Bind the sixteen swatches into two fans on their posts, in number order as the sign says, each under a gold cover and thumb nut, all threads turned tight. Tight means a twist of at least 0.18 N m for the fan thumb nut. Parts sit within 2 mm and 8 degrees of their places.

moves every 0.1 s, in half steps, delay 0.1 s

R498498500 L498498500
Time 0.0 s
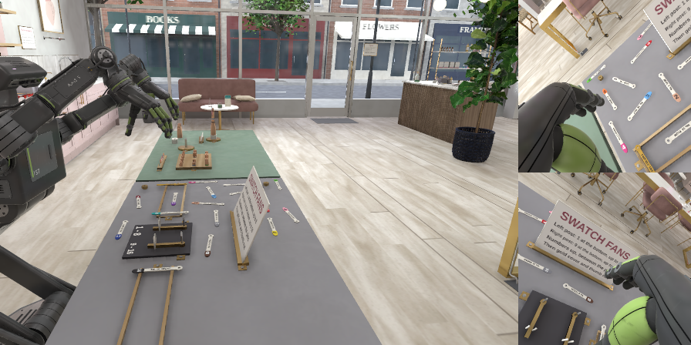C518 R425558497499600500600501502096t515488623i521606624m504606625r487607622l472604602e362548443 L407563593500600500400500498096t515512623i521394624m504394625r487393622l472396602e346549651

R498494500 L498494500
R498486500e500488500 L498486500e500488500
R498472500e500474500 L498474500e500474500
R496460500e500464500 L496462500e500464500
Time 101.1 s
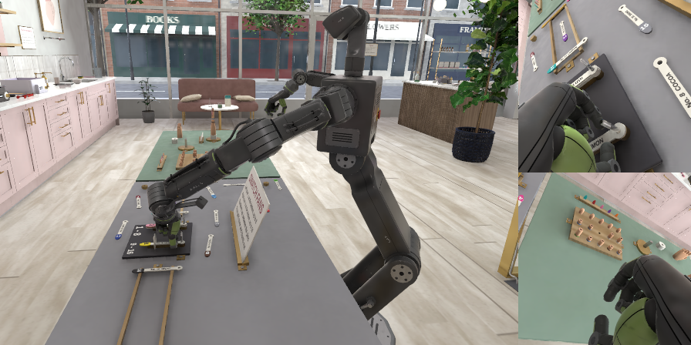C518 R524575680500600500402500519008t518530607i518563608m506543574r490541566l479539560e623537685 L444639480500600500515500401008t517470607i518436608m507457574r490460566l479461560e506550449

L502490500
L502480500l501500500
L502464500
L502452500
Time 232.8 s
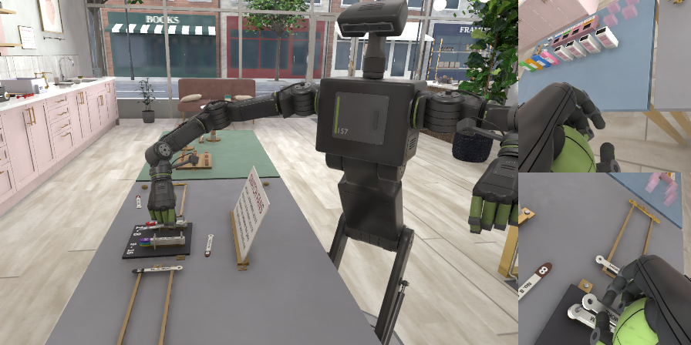C518 R443623479511599509519506402001t518534607i519557607m507543567r490541560l478541554e467554560 L605576389500600499574500567008t517470607i518436608m507457574r490460566l478461560e693537437

hold
R502498502
hold
hold
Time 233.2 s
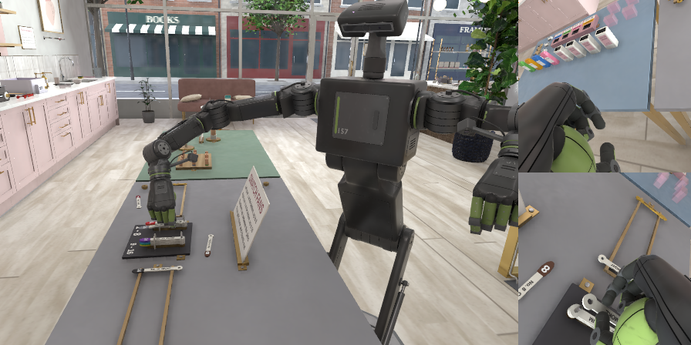C518 R444622479510599511520509402001t518534607i519557607m507543567r490541560l478541554e466554560 L605576389500600499574500567008t517470607i518436608m507457574r490460566l478461560e693537437

hold
R502504502
R502510502500498502500
R502518502498498504500
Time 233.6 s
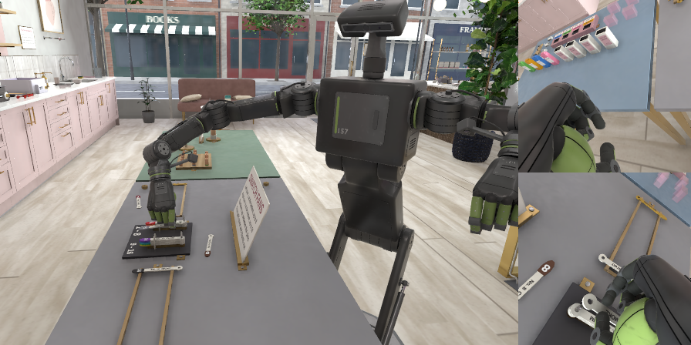C518 R444624479510599512520509402001t518534607i519557607m507543567r490541560l478541554e467554559 L605576389500600499574500567008t517470607i518436608m507457574r490460566l478461560e693537437

R502522502
R502522502500500502500
R502522500500500504500
R502520500498500506500
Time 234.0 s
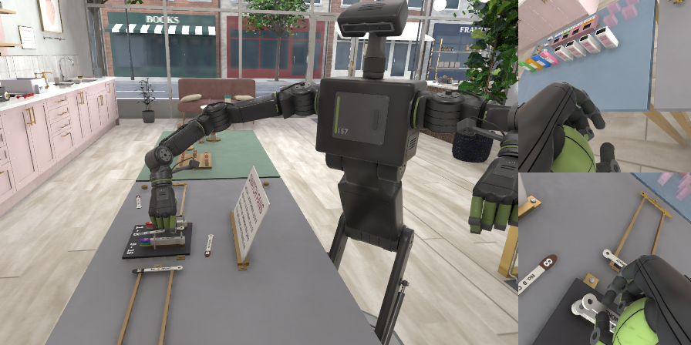C518 R444629479508599511520509403001t518534607i519557607m507543567r490541560l478541554e467556559 L605576389500600499574500567008t517470607i518436608m507457574r490460566l478461560e693537437

R502518502498500508500
R500516504498500510500
R502516502498500512500
R502510502
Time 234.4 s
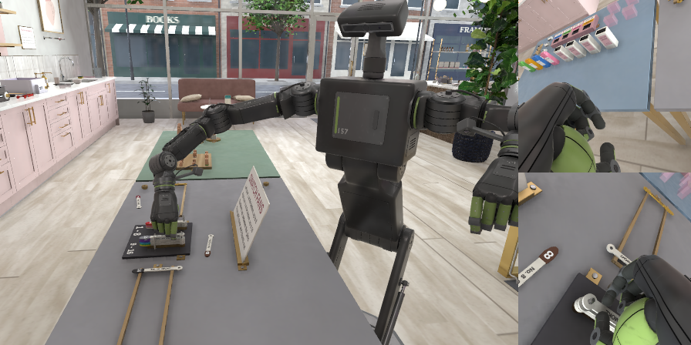C518 R443633479501600509520509402001t518534607i519557607m507543567r490541560l478541554e467557560 L605576389500600499574500567008t517470607i518436608m507457574r490460566l478461560e693537437

R502506500500500504500
Rt500501500i500499500
Rt500499500i500501500
R502498502t500496501i500503500
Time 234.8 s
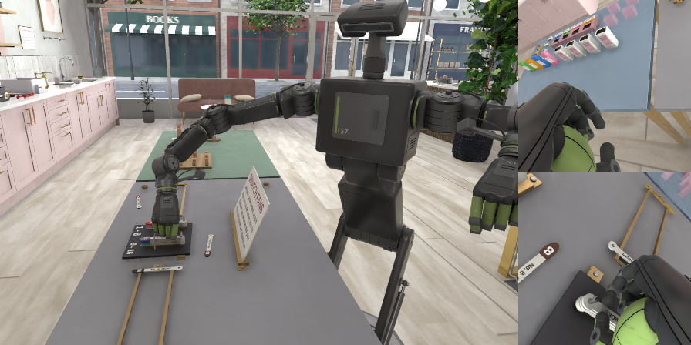C518 R443634479499600509519509402001t518534607i519557607m507543567r490541560l478541554e468558560 L605576389500600499574500567008t517470607i518436608m507457574r490460566l478461560e693537437

Rt500495500i499505500
Rt500498499i499505500m500500503r500500502l500500502
Rt500500499m500500505r500498503
Ri500502500m500500505r500498503
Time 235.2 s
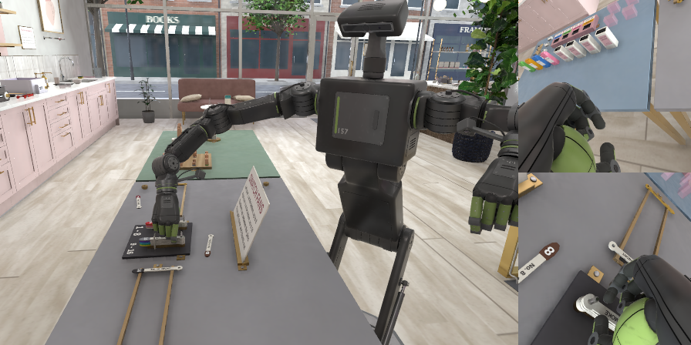C518 R444634479499600509520509402007t518530606i518563607m507543570r491540561l478541556e468558561 L605576389500600499574500567008t517470607i518436608m507457574r490460566l478461560e693537437

Rm500500504r500499503l500500502
hold
Rr499501503l501499503
hold
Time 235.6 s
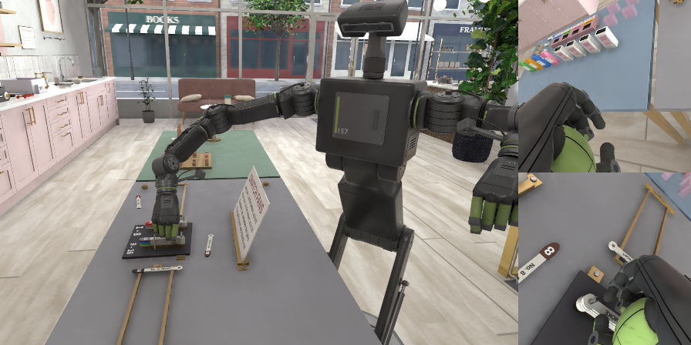C518 R444634479499600509520509402008t518531606i518564608m507543574r490539565l478540558e468558561 L605576389500600499574500567008t517470607i518436608m507457574r490460566l478461560e693537437

Rr500501501l500499501
hold
R500492502498500500500
R500482502496500500500
R502468504496500500500
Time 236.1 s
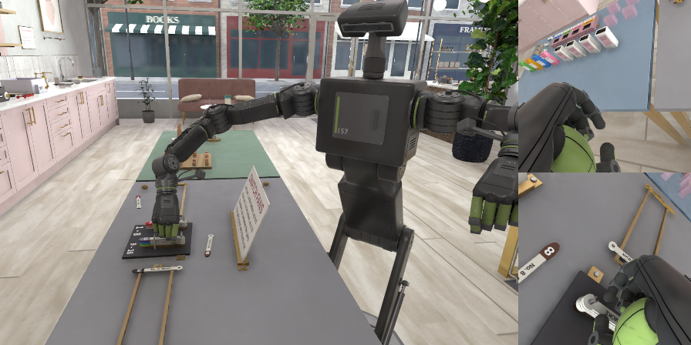C518 R443633479499600509520509402008t518531606i518564608m507543574r490540566l478539559e467557561 L605576389500600499574500567008t517470607i518436608m507457574r490460566l478461560e693537437

R502458500496500500500
R502456490496500500500e496482502
R505462476496502500500e494484488
R508478458496502500500
